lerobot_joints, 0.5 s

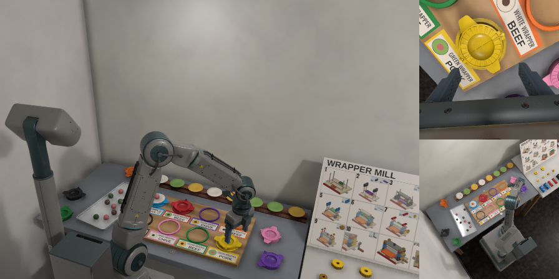R joints 16 17 -38 114 18 56 53, 351 -305 83, 4 7 -100, 90 -45 0, 88. Torso joints 481. Base. Camera -743 -559 1071, 84 29 -46, 34 -94 3
{"j1.pos": 16.2, "j2.pos": 17.0, "j3.pos": -38.0, "j4.pos": 114.1, "j5.pos": 18.0, "j6.pos": 55.8, "j7.pos": 52.7, "grip.pos": 80, "t1.pos": 481.0, "forward.pos": 0.0, "left.pos": 0.0, "turn_left.pos": 0.0}

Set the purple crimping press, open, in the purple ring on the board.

{"j1.pos": 28.7, "j2.pos": 25.7, "j3.pos": -34.3, "j4.pos": 100.7, "j5.pos": 17.4, "j6.pos": 60.2, "j7.pos": 26.1, "grip.pos": 80, "t1.pos": 480.9, "forward.pos": 0.0, "left.pos": 0.0, "turn_left.pos": 0.0}
